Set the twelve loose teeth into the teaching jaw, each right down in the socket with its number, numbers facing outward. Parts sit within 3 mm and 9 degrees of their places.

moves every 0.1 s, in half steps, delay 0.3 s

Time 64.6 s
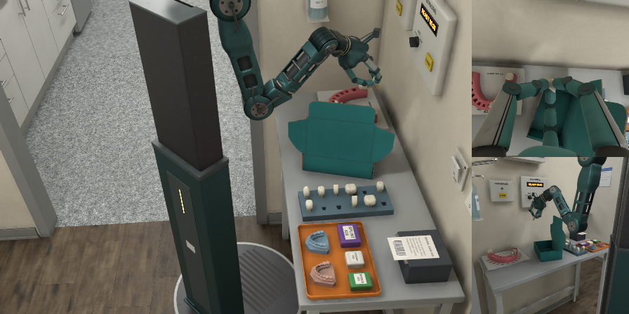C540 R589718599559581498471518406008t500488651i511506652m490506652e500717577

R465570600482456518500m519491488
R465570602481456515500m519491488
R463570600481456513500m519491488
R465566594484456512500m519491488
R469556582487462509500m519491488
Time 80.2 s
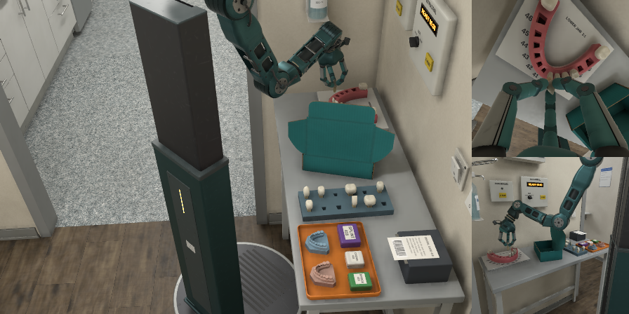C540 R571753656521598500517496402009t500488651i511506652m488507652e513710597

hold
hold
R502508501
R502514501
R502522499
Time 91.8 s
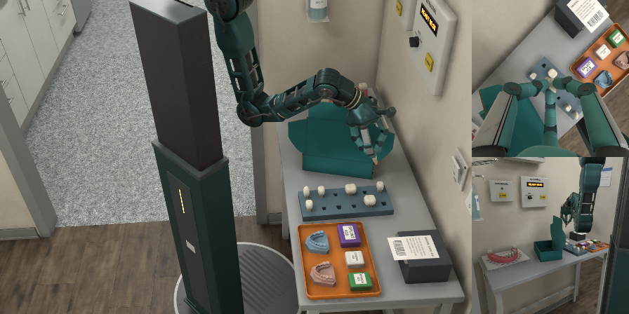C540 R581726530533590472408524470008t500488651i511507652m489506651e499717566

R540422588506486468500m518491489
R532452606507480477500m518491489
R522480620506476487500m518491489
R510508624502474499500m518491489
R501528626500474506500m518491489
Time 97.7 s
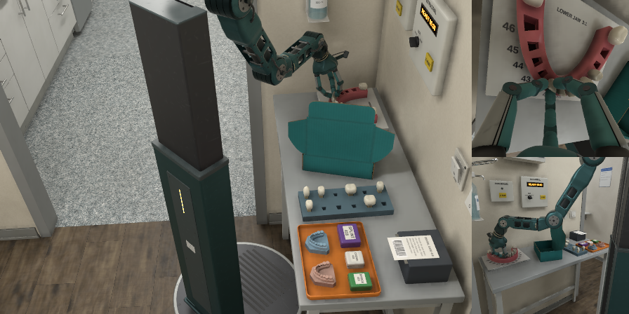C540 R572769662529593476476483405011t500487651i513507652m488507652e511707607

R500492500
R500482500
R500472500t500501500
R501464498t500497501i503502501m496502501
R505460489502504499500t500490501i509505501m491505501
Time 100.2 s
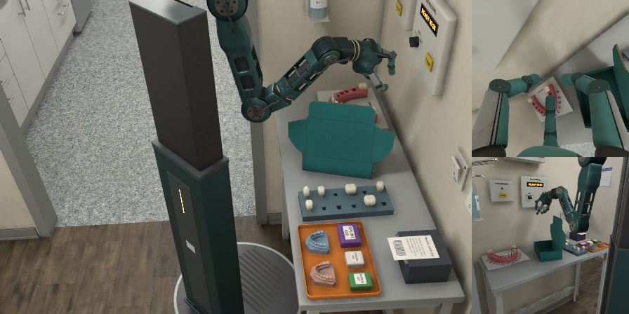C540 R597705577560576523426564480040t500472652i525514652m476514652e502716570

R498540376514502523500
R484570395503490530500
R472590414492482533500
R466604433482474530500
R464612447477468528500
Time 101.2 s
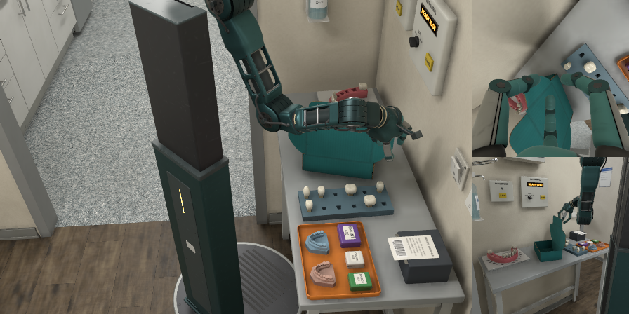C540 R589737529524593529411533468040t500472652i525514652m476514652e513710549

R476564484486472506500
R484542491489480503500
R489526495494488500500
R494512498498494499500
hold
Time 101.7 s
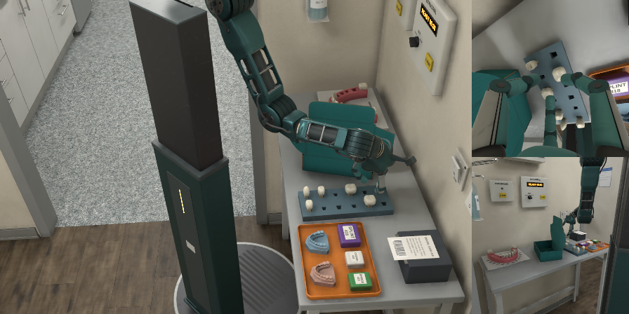C540 R581759523509598517424518437040t500472652i525514652m476514652e514709547

hold
R500508500498500501500
R499518502
R499528502
R502532501
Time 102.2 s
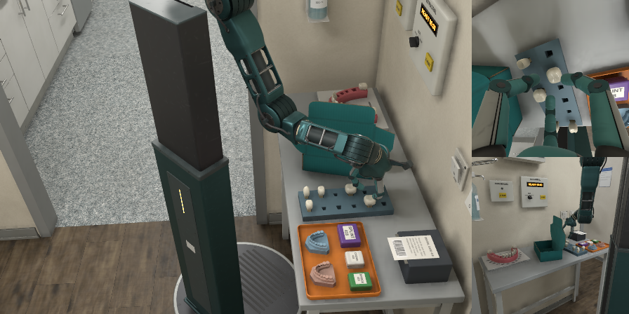C540 R580762523508598515427516434040t500472652i525514652m476514652e514709547

R500532500
R500530500
R500522500
R500514500
R500506500
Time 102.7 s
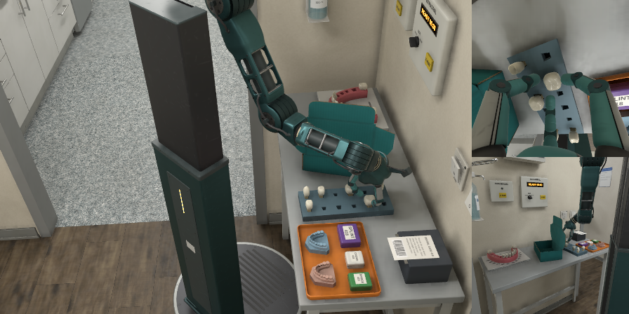C540 R579770523507599515427516433040t500472652i525514652m476514652e514709547

hold
R500500500
Rt500502500i498499500m502499500
Rt500505500i496498500m504498500
hold
Rt500505500i496498500m504498500
Rt500505500i496498500m504498500
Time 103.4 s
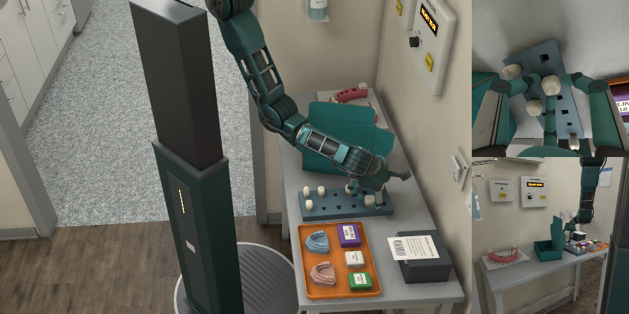C540 R580772523508599515427516434036t500474652i523513652m477513652e514708547

Rt500499500i496498500m499500500
Rt500504498i495497498m505497498
Rt500510496i488493494m513492494
Rt500513495i486492493m516491493
R500496500
R500490500t500511495
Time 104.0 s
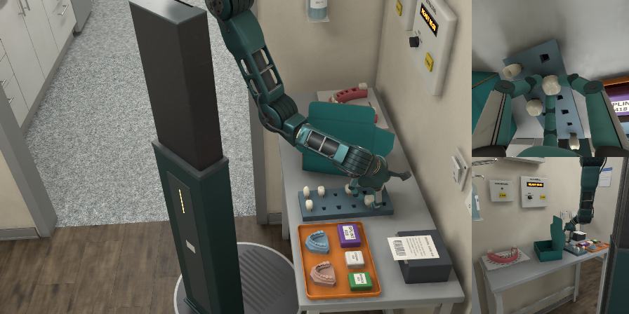C540 R580772523508599515427516434030t500477652i519511653m479512652e514708547

R500482500
R500476500
R500476500
R500478500
R500484500
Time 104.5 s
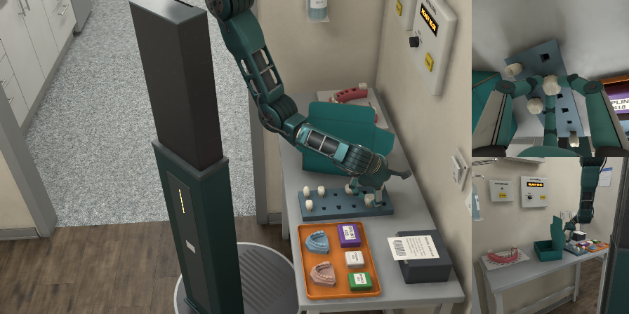C540 R580770523508599515427516434028t500478652i519511652m480511652e514709547

R500492500
R500496500
hold
hold
hold
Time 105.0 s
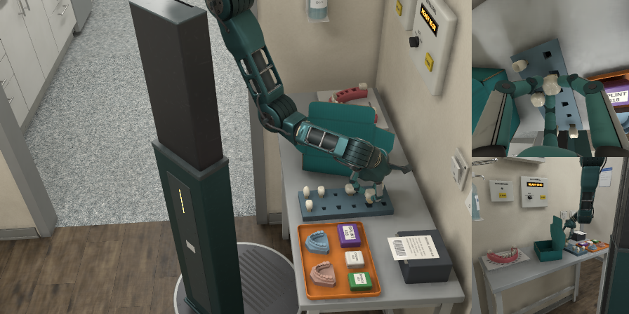C540 R580766523508599515427516434028t500478652i519511652m480511652e514709547

R500492500
R500484500
R500476500
R502468501
R505460504502498499500
R510448507504498495500
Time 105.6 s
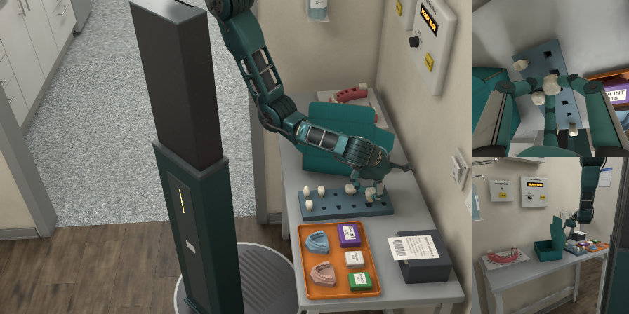C540 R580763523508599515427516434028t500478652i519511652m480511652e514709547

R519432514505496491500
R527416523506492487500
R534398531508488481500
R539384537507484477500t500511495i486492492m515490492
R539378543506482475500t500513494i484491491m517489490
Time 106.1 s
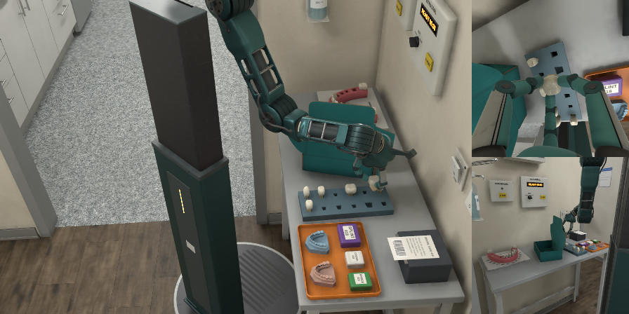C540 R583749525512598518429521432028t500478652i519511652m480511652e516708547

R536378547503480476500t500514493i482490490m519488489
R531380556503480476500t500515493i482490490m520488489
R526384564503478478500i482490490m519488489
R518390577503476482500m519488489
R509396586506472487500
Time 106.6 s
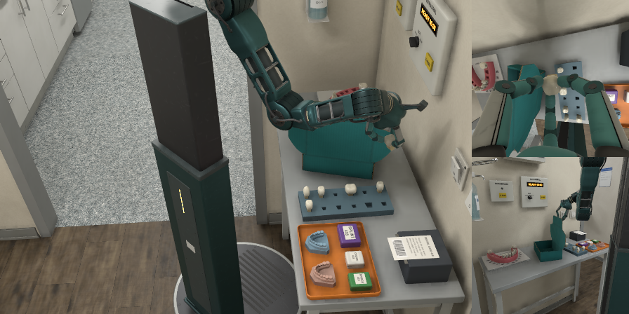C540 R593718536529593524447537424027t500478652i519511652m480511652e523704544

R499408598508470494500
R492420608509470499500m519487489
R485434617507470504500
R482444622506468508500m519487489
R480456626505468510500t500513495i484491492m516489491
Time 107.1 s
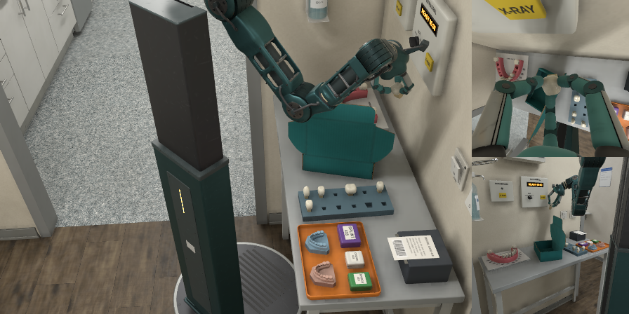C540 R596691559532588536471545416027t500479652i519511652m480511652e535697546

R479468630503470511500t500514494i483490491m518488490
R480486634498470512500t500515493i482490490m519487489
R482502635496472513500t500513494i484491492m516489491
R487520632493476510500t500510496i487493494m513491493
R489538631489478507500t500512495i485492493m515489492
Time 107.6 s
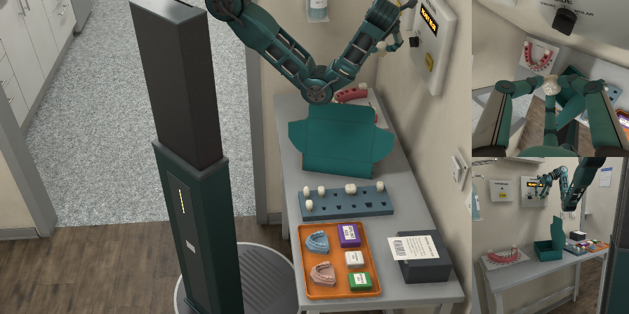C540 R590679592514588545491546412027t500478652i519511652m480511652e546691561

R492558623485482502500t500514494i483491491m517488490
R492570617482486499500t500515493i481490490m519487489
R494580609480490498500m519487489
R496590603478496495500m519487489
R498598596479502494500m519487489
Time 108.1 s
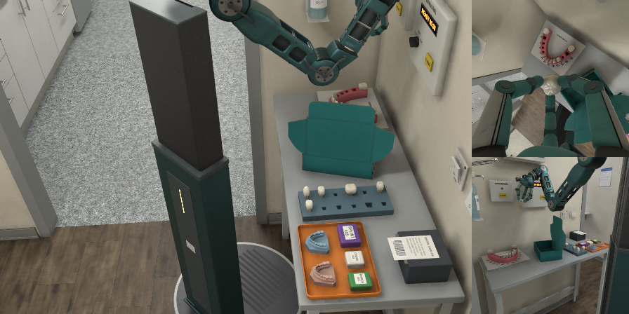C540 R587689626499593536507536407027t500478652i519511652m480511652e546692585

R500602590479508494500m519487489
R506608583478518495500m519487489
R510610578480528496500m519487489
R516610572487542500500m519487489
R520610565495554503500m519487489
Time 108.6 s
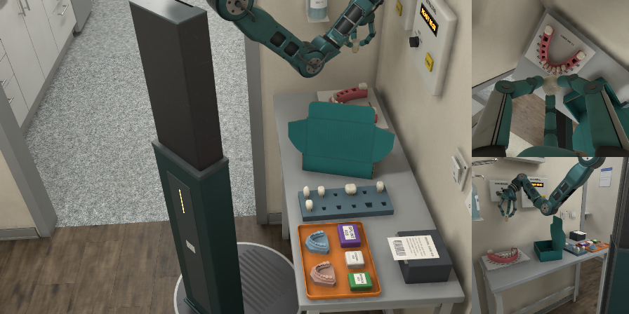C540 R586713651501599517507517402027t500479652i519511652m480511652e536696601

R526602552503562505500m519487489
R527594542507562504500m519487489
R524576532512554502500m519487489
R520560525513544500500m519487489
R514540515511530499500m519487489
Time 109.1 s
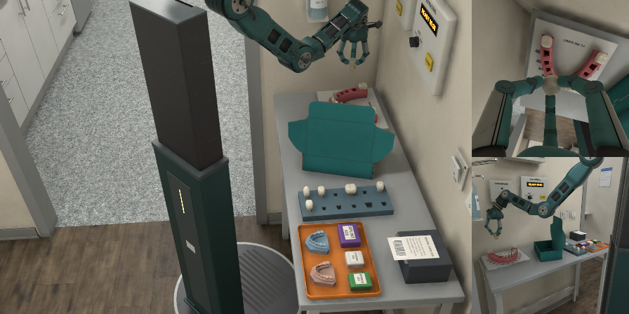C540 R590741669501600508465508407027t500479652i519511652m480511652e531696609

R510524507509518499500m519486489
R506512502504510499500t500513495i484491492m516488491
Rt500510496i487493494m513490493
Ri487493494m513490493
Ri487493494m513490493
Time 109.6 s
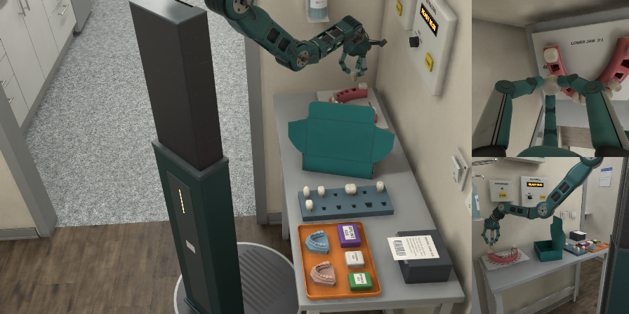C540 R593753674504599516440515421027t500479652i519511652m480511652e529697609

Rm513489493
R502506501m513489493
R502514499502500499500m513489493
R502522499m513489493
R501528498m513489493
R502526501i487493494m513489493
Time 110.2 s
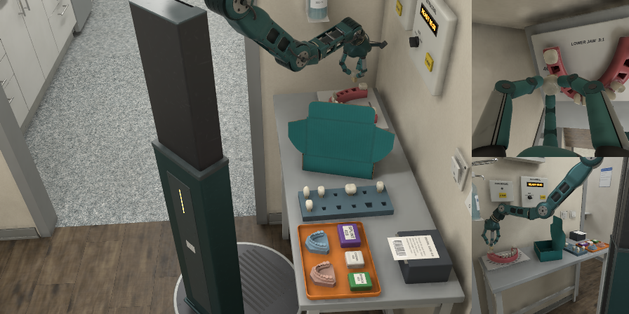C540 R594754674504599516439515422027t500478652i519511652m480511652e529697609

R502524501m513489493
R500520500m513489493
R498518499m513489493
R500514500m513489493
R500514500m513489493
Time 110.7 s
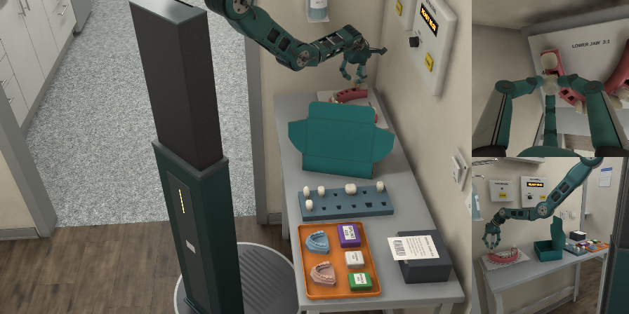C540 R594761674504598517439516422027t500478652i519511652m480511652e530696610

R500516500m513489493
R500518500m513489493
R500518500m513489493
R498522499t499511495i487493493m514488492
R498526499t499513494i484491492m515487491
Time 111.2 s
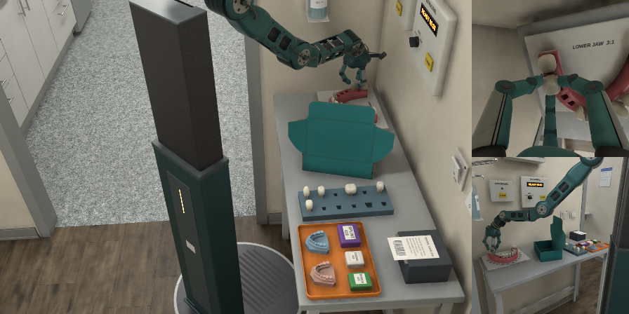C540 R594765674504598517439516422027t500478652i519511652m480511652e531695610

R498528499t499515494i483490491m517486490
R498524499t499515493i482490490m518486489
R499518498500500500500t499515493m518486489
Rt499515493m518486489
Rt499515493m518486490
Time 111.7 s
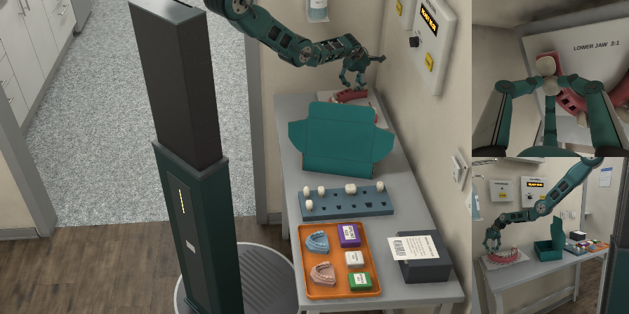C540 R594769674505598517439517422027t500478652i519511652m480511652e532694612

Rt499515493m518485490
Rt499515493m518485490
R500508500t499515493m518485490
R500504500t499515493m518485490
R500500500t499512495i486492494m514489493
R500500500t500504498i495497498m505496498
Rt500499500i501500500m499500500
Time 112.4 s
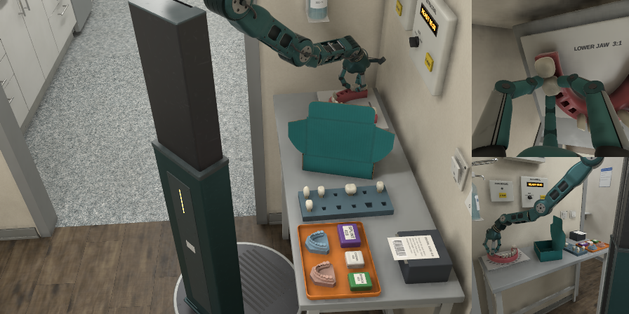C540 R594769674505598518439517423027t500479652i518511651m480511652e532694611

Rt500499500
Rt500498500i501501500m499501500
Ri501501500m499501500
Rt500499500
Rt500499500
R500498500
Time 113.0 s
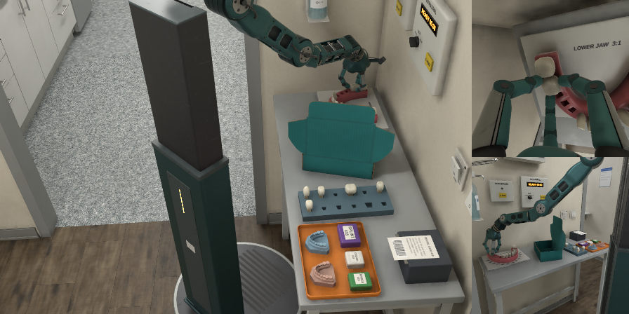C540 R594769674505598517439517422033t500476652i521512652m478513652e532694611

R500490500
R500482500
R500472500t500499500i501500500
R501466498t500502500i499499500m502499500
R500462494501500498500t500502500
R496462484499498496500t500507498i492495497m508495497
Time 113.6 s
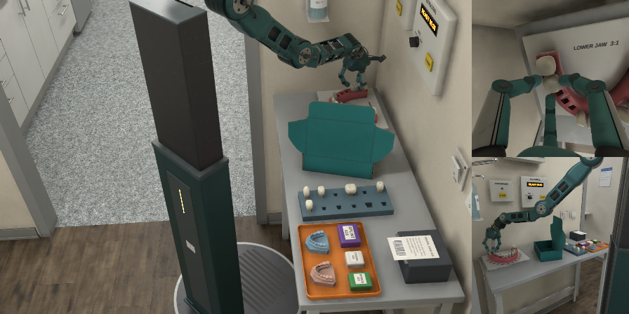C540 R594766674505598517439517422034t500475652i521512652m478513652e531695610

R492460466498496493500t500499500i500500501m500500501
R487454448500494487500t500505498i494496497m507496497
R480448429501494484500t500499501i502501501m498501501
R476440415502496480500t500503499i496498498m504498498
R472436406503500478500t500506497i491495496m508495496
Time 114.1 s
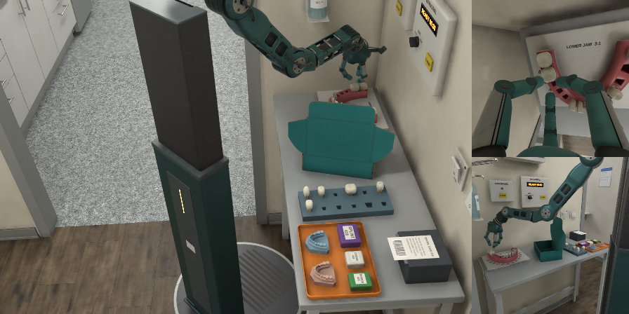C540 R593755668510598517442520421025t500478651i517510651m482510651e524703603

R470432399506502479500t500498501i503502502m497501502
R471430395509506484500
R472428393512510489500t500495503
R473426389516516495500
R476426388521518500500
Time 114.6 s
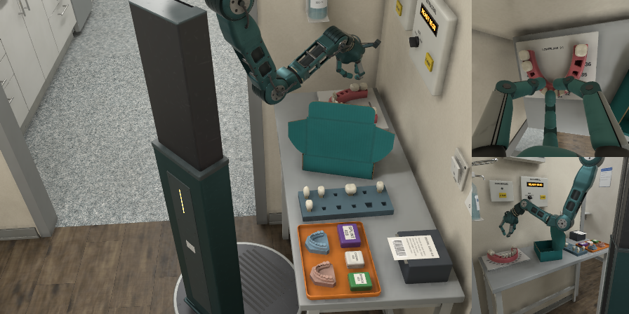C540 R586738643528593522447534423023t500479651i516509651m483510652e507714586

R479428385526520504500
R479432385527522506500
R479434385529524507500
R481438385531524507500
R479442383529524507500
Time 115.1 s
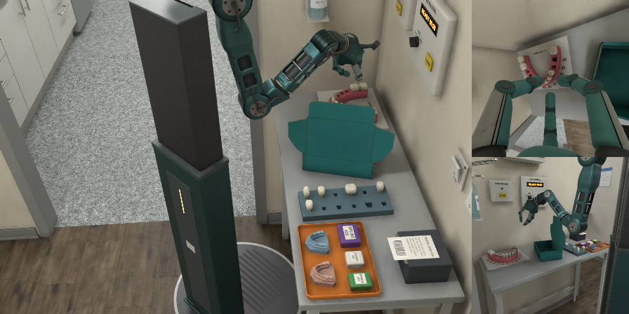C540 R579719614533587535436548441028t500477653i519511653m481511653e497717575

R477444382528524504500
R476450380525524501500
R472458379521524500500
R465470376513526498500
R458484376507528498500
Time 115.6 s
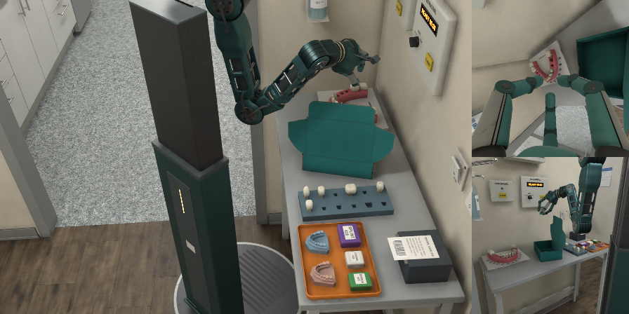C540 R573703584540578549424558470028t500478653i519511653m481511653e496717569

R451516385496528501500
R447546394488528507500
R445578414481526515500
R446600436475520520500
R449614453472512525500
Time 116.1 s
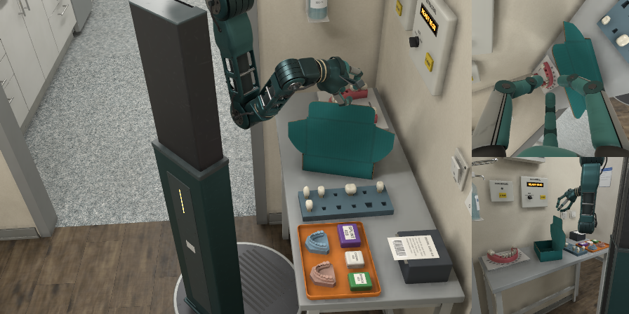C540 R562704553551576540419558491028t500478653i519511653m481511653e491718566

R452616465468506528500
R452618473466500529500
R451618477465494531500
R451612481464486529500
R455602484464480529500
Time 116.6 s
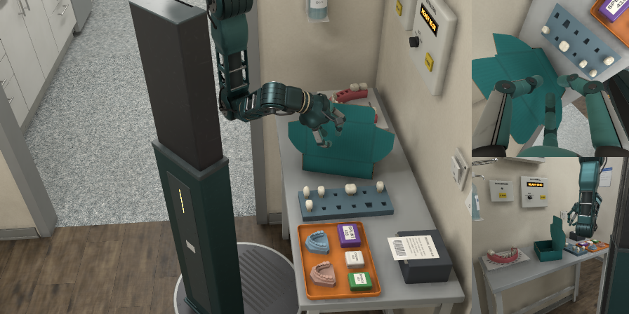C540 R548733540535593514408537487028t500478653i519511653m481511653e482718580

R464584489470480524500
R471566493475482520500
R478544495483486514500
R486526498489490507500
R494512498
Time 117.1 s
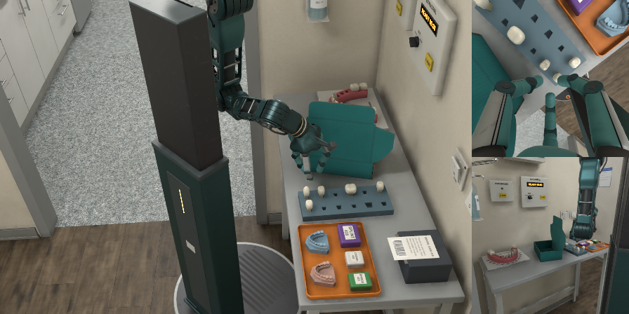C540 R536758536513599490406509466028t500478653i519511653m481511653e475716589

R498504499498498501500
hold
hold
R500508500502502501500
R500518500
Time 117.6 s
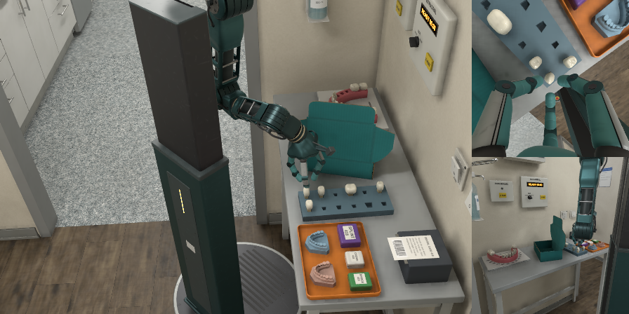C540 R534762535510598485408503461028t500478653i519511653m481511653e474716590

R500526500
R499532502
R499534502
R500530500
R500522500
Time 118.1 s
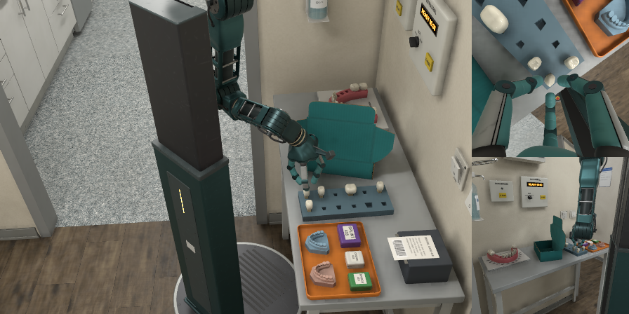C540 R534767535509599486408503461028t500478653i519511653m481511653e474716590

R500514500
hold
R500502500
hold
Rt500505500i495497500m505497500
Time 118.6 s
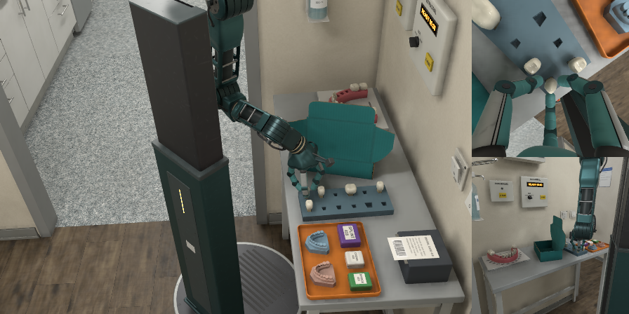C540 R534772535509599486408503461028t500478653i519511653m481511653e474716590

hold
Rt500506500i495497500m505497500
Rt500505500i495497500m505497500
Rt500503499i496498498m504498498
Rt500508495i488493493m512493493
Rt500514492i481489488m519489488
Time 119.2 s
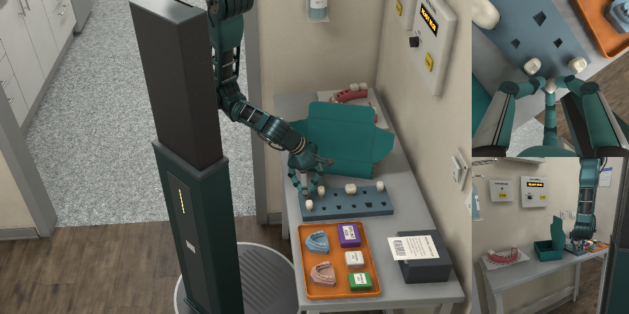C540 R534772535509599486408503461018t500483653i515509653m485509654e474716590

Rt500516492i480488487m521488487
R500498500
R500492500
R500486500
R500480500
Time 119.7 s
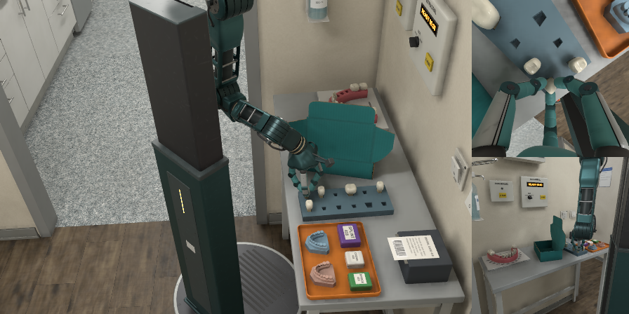C540 R534772535509599486408503461015t500485652i514508652m486508652e474716590

R500476500
R500476500
R500482500
R500488500
hold
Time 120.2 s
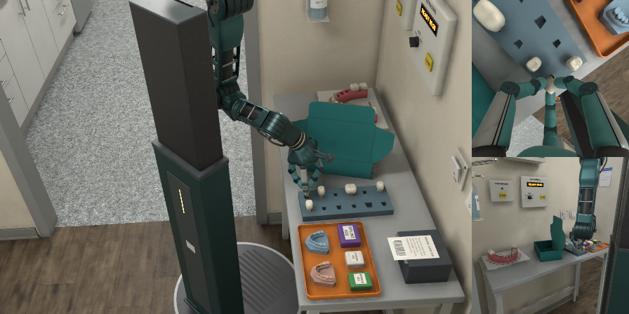C540 R534767535509599486408503461015t500485652i514508652m486508652e474716590

hold
hold
R500492500
R500484500
R501474498
R502468499
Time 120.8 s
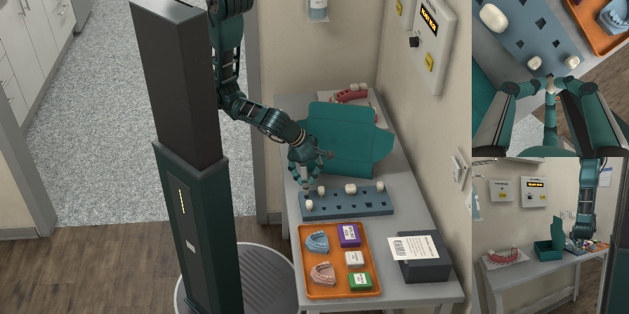C540 R534765536509599486408503461015t500485652i514508652m486508652e474716590

R509462499499500498500
R519456500497498495500
R537444501495492490500
R556434502491488487500
R575420502487488481500
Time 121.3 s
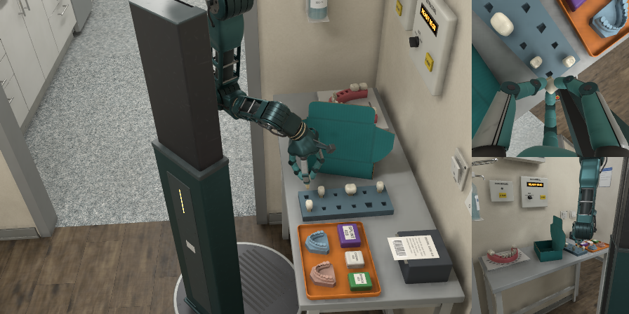C540 R535757535510598485408504461015t500485652i514508652m486508652e475716588

R585412503484486476500
R589406504483486472500
R589404508483488472500
R588404512485488473500
R589406517486490471500
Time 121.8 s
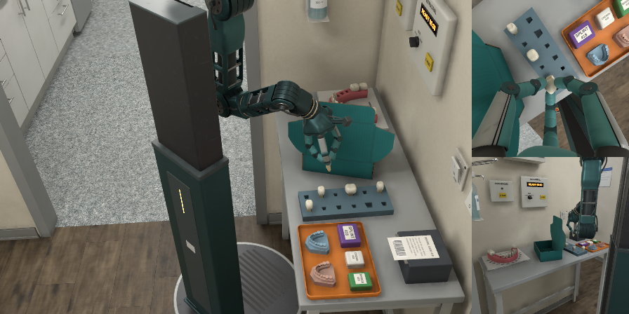C540 R553737535528593476414513451015t500485652i514508652m486508652e480718578

R587408522487492469500
R587410531488492469500
R584416547492490470500
R580428566496490474500
R566454591500490481500t500514493i480490488m521489487
